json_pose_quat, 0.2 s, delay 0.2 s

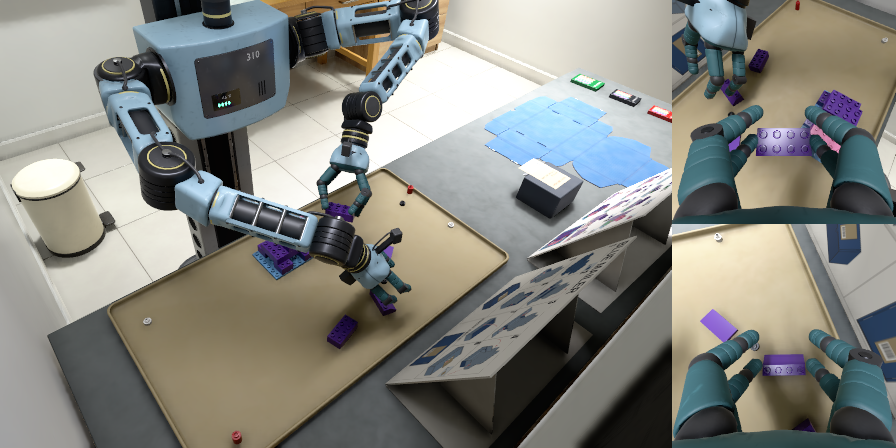R 632 20 78, 17 61 -78, 96 -28 0, 51, tips 19 -33 131, 19 34 131, -19 33 131, -19 -33 131. L 451 32 146, 40 -58 -71, -82 -57 0, 43, tips 19 29 131, 19 -29 131, -19 -36 132, -19 36 132. Base. Camera 987 -468 805, -53 48 -70, 64 77 4
{"right": {"position": [0.632, 0.020, 0.078], "rotation": [0.203, -0.753, -0.566, -0.266], "gripper": 0.051, "thumb": [0.019, -0.033, 0.131], "index": [0.019, 0.034, 0.131], "middle": [-0.019, 0.033, 0.131], "ring": [-0.019, -0.033, 0.131]}, "left": {"position": [0.451, 0.032, 0.146], "rotation": [0.175, 0.819, -0.431, 0.336], "gripper": 0.043, "thumb": [0.019, 0.029, 0.131], "index": [0.019, -0.029, 0.131], "middle": [-0.019, -0.036, 0.132], "ring": [-0.019, 0.036, 0.132]}, "base": [0.000, 0.000, 0.000]}

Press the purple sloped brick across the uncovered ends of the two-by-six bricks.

{"right": {"thumb": [0.019, -0.034, 0.131], "index": [0.019, 0.033, 0.131], "middle": [-0.019, 0.034, 0.131], "ring": [-0.019, -0.034, 0.131]}, "left": {"position": [0.398, -0.044, 0.116], "rotation": [0.273, 0.669, -0.628, 0.290], "index": [0.019, -0.030, 0.131], "middle": [-0.019, 0.008, 0.116], "ring": [-0.019, -0.008, 0.116]}}
